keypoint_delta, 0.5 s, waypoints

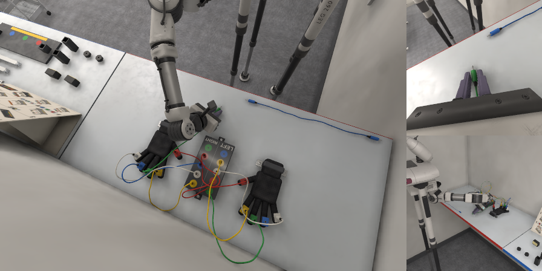R 4 668 303, 49 66 57, 75 1 -66, 15. Base. Camera 1534, -7 95 29, 100 7 0

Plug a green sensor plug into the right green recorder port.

R503477503506508484483508504
